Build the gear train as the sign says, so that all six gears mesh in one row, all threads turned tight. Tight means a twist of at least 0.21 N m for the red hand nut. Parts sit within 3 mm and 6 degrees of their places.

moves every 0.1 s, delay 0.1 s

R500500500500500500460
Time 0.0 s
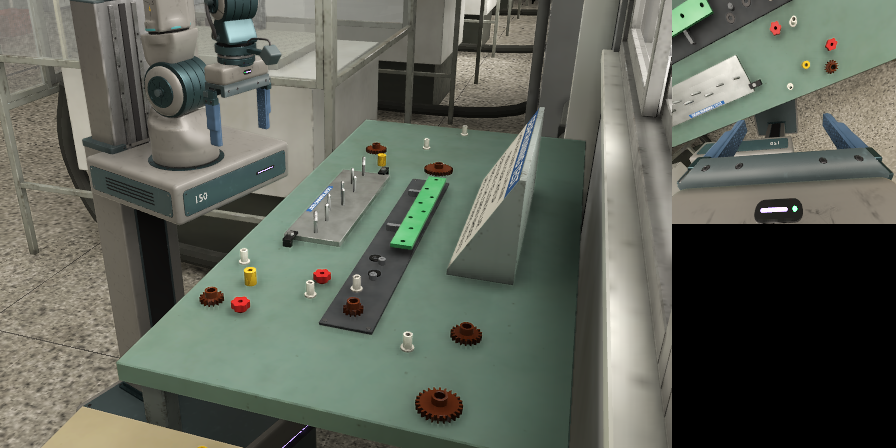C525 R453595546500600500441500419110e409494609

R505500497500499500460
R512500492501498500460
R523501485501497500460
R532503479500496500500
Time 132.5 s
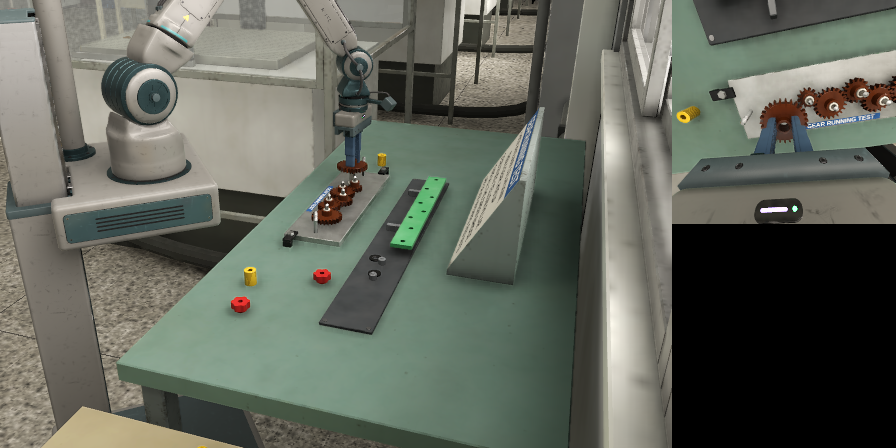C525 R505641631500600499461499408021e453512617

hold
R500500500
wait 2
R500501500
R499502500
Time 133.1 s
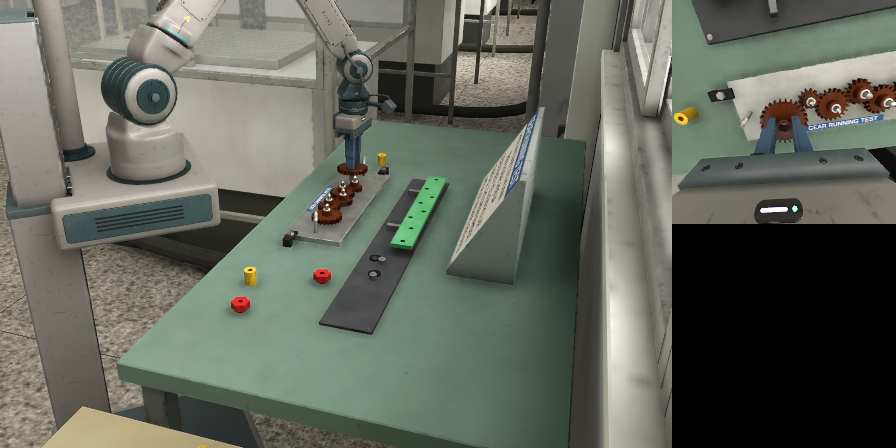C525 R505642632500600500461499408021e454513617

R499503500
R500504500
R500505500
R500506500
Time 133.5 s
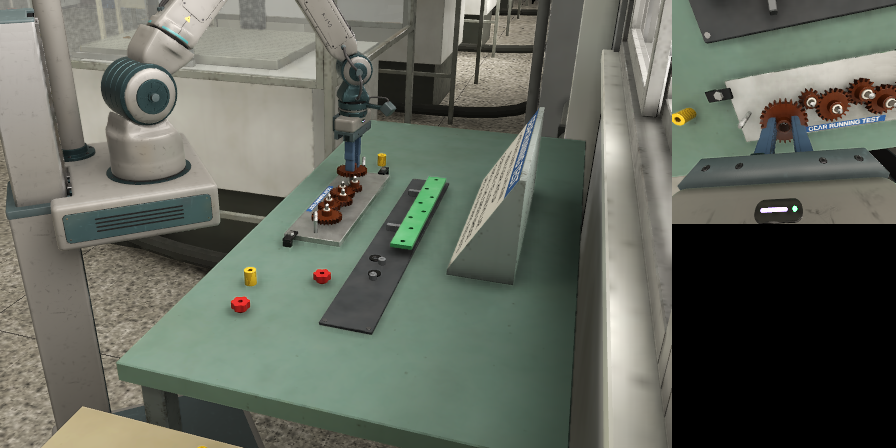C525 R505643632500600499461499408021e454514618

R500505500
R500505500
R500505500
R500505500
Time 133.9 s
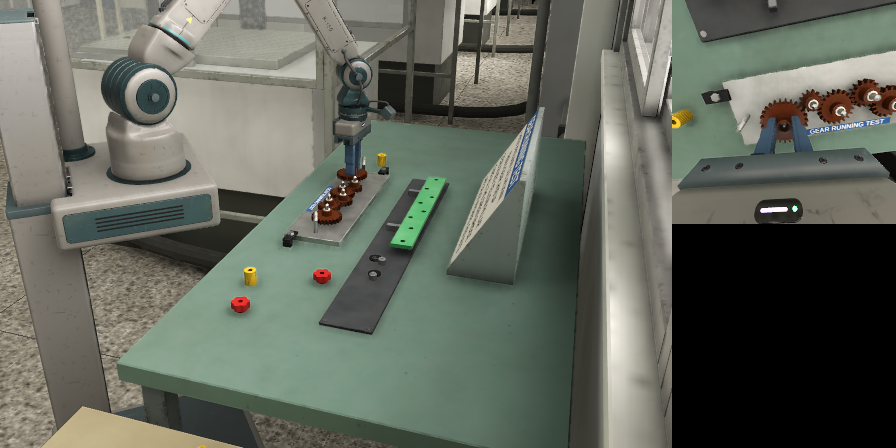C525 R505645632500600500461499408021e455515618

R500505500
R500505500
R500505500
R500505500
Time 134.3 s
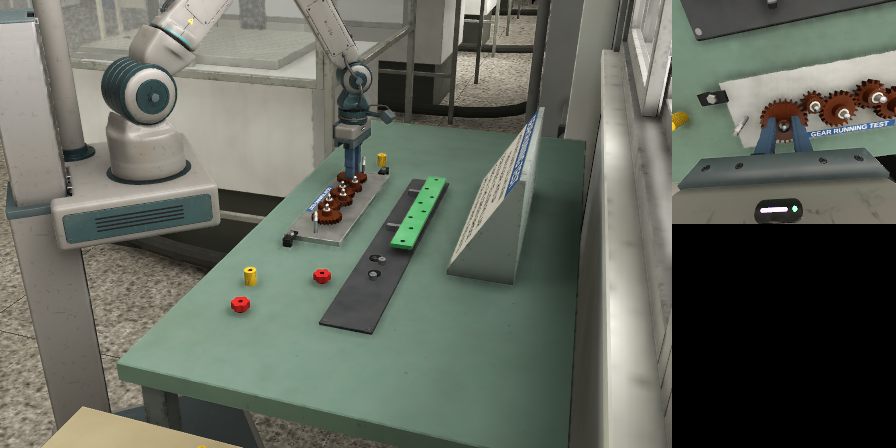C525 R505648632500600500461499408021e457517619

hold
hold
R500500499
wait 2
R500500500500500500510
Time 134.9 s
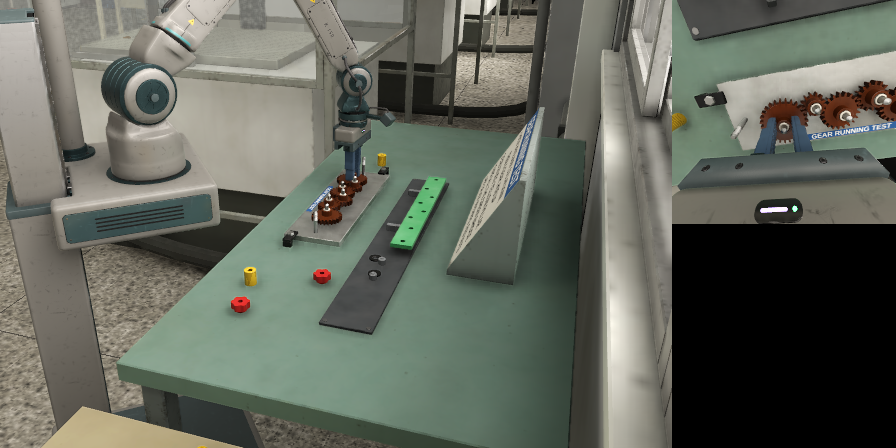C525 R505649632500600500461500408021e457518619

R500499500500500500509
R500498500
R500496500
R500490500
